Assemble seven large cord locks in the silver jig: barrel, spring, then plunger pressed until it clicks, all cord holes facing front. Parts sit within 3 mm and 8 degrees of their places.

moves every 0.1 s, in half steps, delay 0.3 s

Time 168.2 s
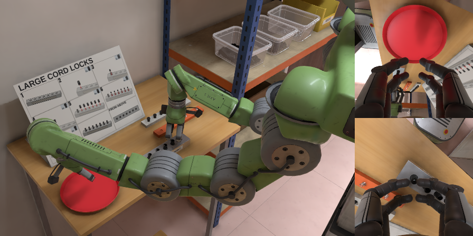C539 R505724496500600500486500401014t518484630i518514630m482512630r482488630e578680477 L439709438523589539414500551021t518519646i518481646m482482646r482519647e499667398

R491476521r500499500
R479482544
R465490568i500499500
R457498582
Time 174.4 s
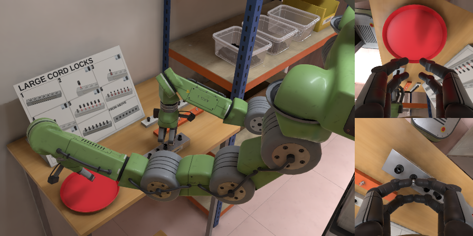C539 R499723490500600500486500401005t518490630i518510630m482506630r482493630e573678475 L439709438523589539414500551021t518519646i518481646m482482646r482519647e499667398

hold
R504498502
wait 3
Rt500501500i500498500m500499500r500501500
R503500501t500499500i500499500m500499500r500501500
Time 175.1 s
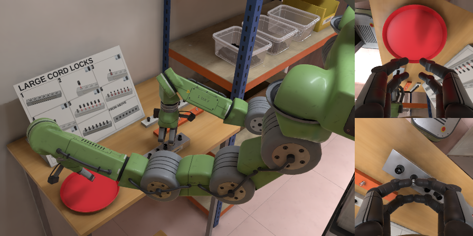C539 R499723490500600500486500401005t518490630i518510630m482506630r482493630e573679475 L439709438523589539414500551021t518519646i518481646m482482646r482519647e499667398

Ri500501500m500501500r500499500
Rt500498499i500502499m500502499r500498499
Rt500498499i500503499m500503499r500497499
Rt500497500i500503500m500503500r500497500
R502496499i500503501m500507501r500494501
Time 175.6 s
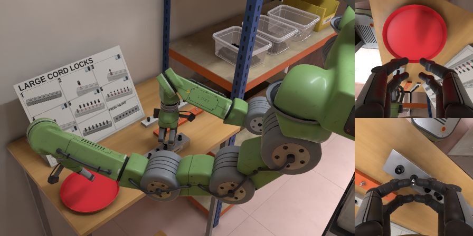C539 R499723490500600500486500401007t518488631i518511631m482507630r482492630e573679475 L439709438523589539414500551021t518519646i518481646m482482646r482519647e499667398

R502490499t500498501
R503482501i500501500r500496501
R505476504
R504478523m500501500
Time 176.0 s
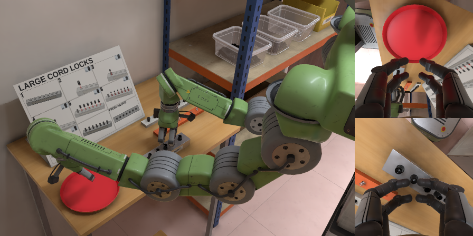C539 R499723490500600500486500401013t518485630i518514631m482512630r482488630e573679475 L439709438523589539414500551021t518519646i518481646m482482646r482519647e499667398

R503482546r500499500
R503490574
R502496593
R505500603
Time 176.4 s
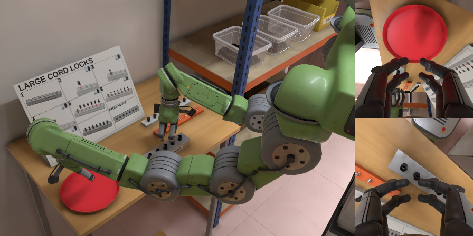C539 R499719493500600500486500401015t518484631i518515631m482515630r482485631e572677476 L439709438523589539414500551021t518519646i518481646m482482646r482519647e499667398

R506502600
R506516584
R503532563
R504538535
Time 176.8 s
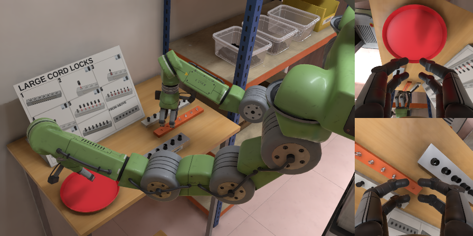C539 R499719512500600500486500401015t518484631i518515631m482515630r482484631e570674484 L439709438523589539414500551021t518519646i518481646m482482646r482519647e499667398

R503532514
R503518501
hold
hold
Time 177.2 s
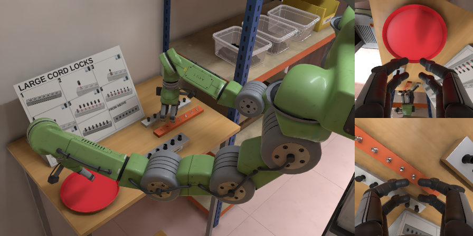C539 R499725524500600500486500401015t518484631i518515631m482515630r482484631e568673491 L439709438523589539414500551021t518519646i518481646m482482646r482519647e499667398

hold
hold
R502512499
R502524499
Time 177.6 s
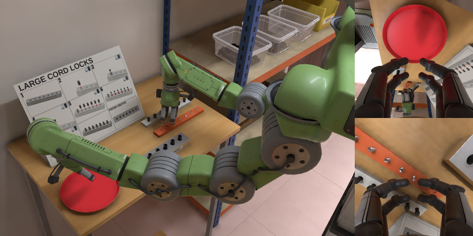C539 R499727524500600500486500401015t518484631i518515631m482515630r482484631e568675490 L439709438523589539414500551021t518519646i518481646m482482646r482519647e499667398

R502526499
R503518501
hold
R504502500
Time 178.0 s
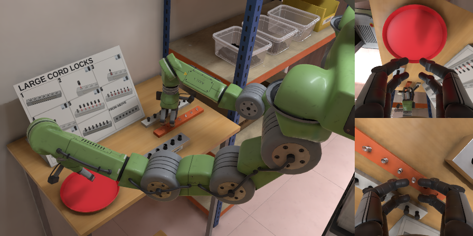C539 R499730523500600500486500401015t518484631i518515631m482515630r482484631e568676490 L439709438523589539414500551021t518519646i518481646m482482646r482519647e499667398

Ri500501500
hold
Rt500503500i500498500m500497500r500503500
Rt500505500i500496500m500495500r500505500
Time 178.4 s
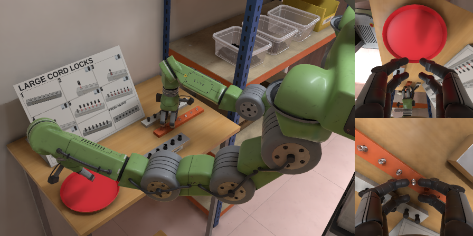C539 R499732524500600500486500401014t518485630i518515630m482515630r482484631e569676490 L439709438523589539414500551021t518519646i518481646m482482646r482519647e499667398

Rr500505500
Rt500503500i500496500m500495500r500505500
Rt500503500i500496500m500495500r500505500
Rt500498500i500501500m500495500r500505500
R503500501t500499500i500500501m500498500r500503500
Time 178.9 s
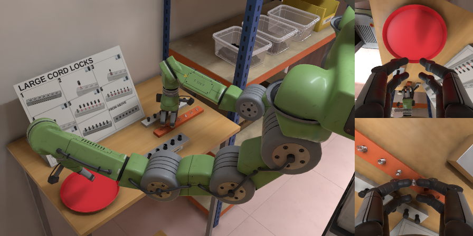C539 R499732523500600500486500401007t518489630i518512630m482511630r482489631e569676490 L439709438523589539414500551021t518519646i518481646m482482646r482519647e499667398

Rt500501499i500497498m500498498r500502498
Rt500503499i500495498m500496497r500504497
hold
Rt500503499
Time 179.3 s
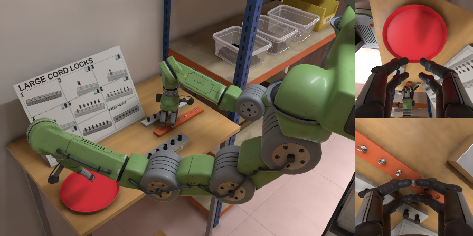C539 R499732523500600500486500401007t518489630i518511630m482507631r482493631e569676490 L439709438523589539414500551021t518519646i518481646m482482646r482519647e499667398

R502498499i500496499r500504498
R502492499t500503499
R502482499i500495498m500496498
R502462496
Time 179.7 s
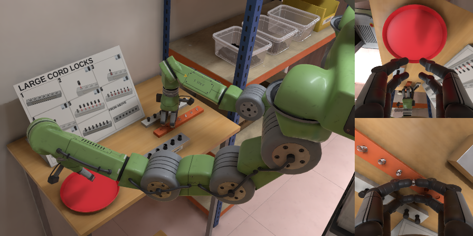C539 R499732524500600500486500401004t518490630i518510630m482506630r482494630e569676490 L439709438523589539414500551021t518519646i518481646m482482646r482519647e499667398

R501442490m500497499
R497426470i500496499r500503499
R493424447i500496498r500503498
R490444421i500495498m500496498r500504498
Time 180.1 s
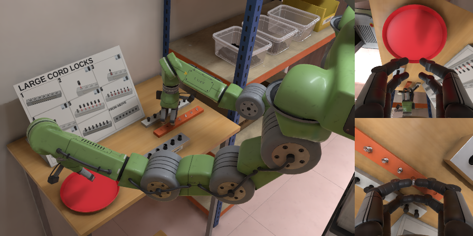C539 R499726523500600500486500401004t518490630i518510630m482506629r482494630e569675490 L439709438523589539414500551021t518519646i518481646m482482646r482519647e499667398

R487468404t500504498
R485488396
R483494397
R485500405
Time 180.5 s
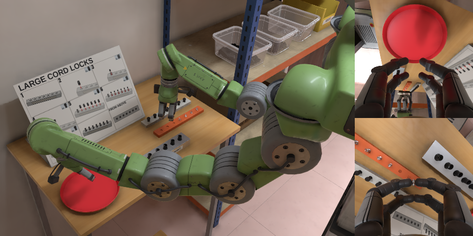C539 R497714510499600500486500401004t518490630i518510630m482506630r482494630e568671486 L439709438523589539414500551021t518519646i518481646m482482646r482519647e499667398

R489502416t500502499i500496498m500497499r500503499
R493510444m500498499r500502499
R498518471
R501514490
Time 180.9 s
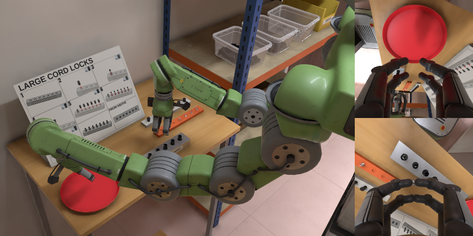C539 R493713490500600501486501401004t518490630i518510631m482506630r482494630e567672477 L439709438523589539414500551021t518519646i518481646m482482646r482519647e499667398

hold
hold
hold
hold
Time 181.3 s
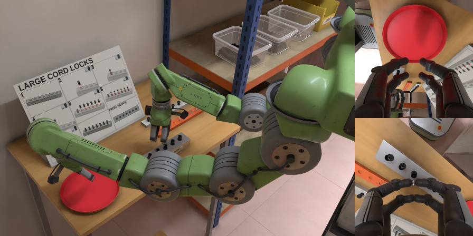C539 R492716484500600500486500401004t518490630i518510631m482506630r482493630e566674473 L439709438523589539414500551021t518519646i518481646m482482646r482519647e499667398

R504518500
R504536500
R504538500
R503524501
R504512500
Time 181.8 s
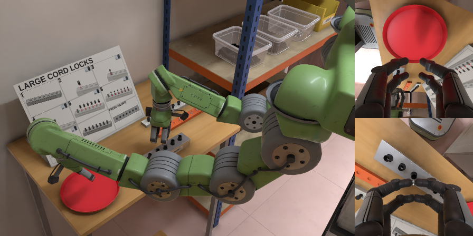C539 R493719484500600500486500401004t518490630i518510631m482506630r482493630e567675473 L439709438523589539414500551021t518519646i518481646m482482646r482519647e499667398

hold
hold
hold
R503500501t500502499i500497498m500498499r500502499
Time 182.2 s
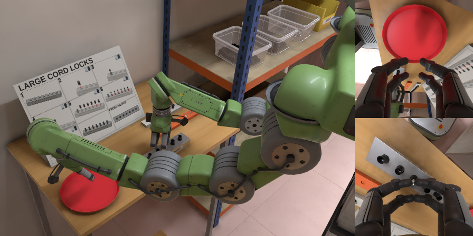C539 R493723484500600500486500401004t518490630i518510631m482506630r482493630e568678473 L439709438523589539414500551021t518519646i518481646m482482646r482519647e499667398

Rt500501500i500499500m500499500r500501500
R503500501t500499500i500501500m500501500r500499500
Rt500498500i500501500
Rt500498500i500502500m500502500r500498500
Rt500497500i500503500m500503500r500497500
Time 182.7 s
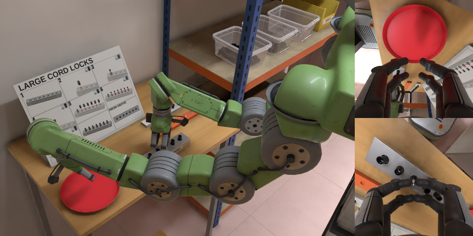C539 R493723484500600500486500401005t518490631i518510631m482506630r482493630e568678473 L439709438523589539414500551021t518519646i518481646m482482646r482519647e499667398

R503496501t500495500i500505500m500507500r500493500
R503490501t500497500i500505500m500507500
R503482501i500502500r500495500
R504476502
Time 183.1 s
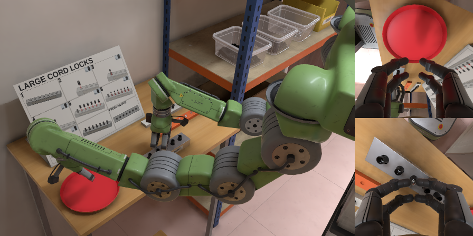C539 R493724484500600500486500401009t518487631i518512631m482508630r482491631e568678473 L439709438523589539414500551021t518519646i518481646m482482646r482519647e499667398

R508478523
R516482548
R523490577
R528496594
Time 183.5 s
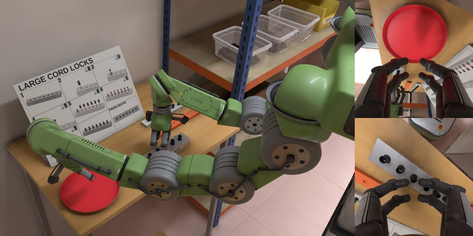C539 R493721484500600500486500401016t518484631i518516631m482515630r482485631e568677473 L439709438523589539414500551021t518519646i518481646m482482646r482519647e499667398

R531498604
R532498606
R531498604
R531502600
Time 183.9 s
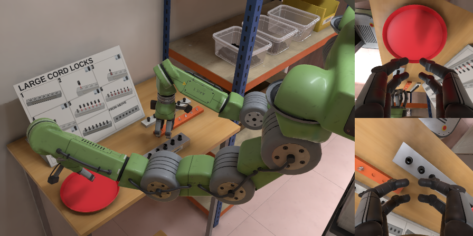C539 R497718498500600500486500401016t518484631i518516631m482515630r482485631e569676479 L439709438523589539414500551021t518519646i518481646m482482646r482519647e499667398

R526516586
R521532569
R514538540
R509534516
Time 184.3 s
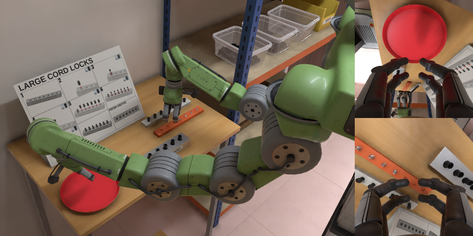C539 R502719519500600499486499401016t518484631i518516631m482515630r482485631e571674488 L439709438523589539414500551021t518519646i518481646m482482646r482519647e499667398

R504518502
R502506499
hold
hold
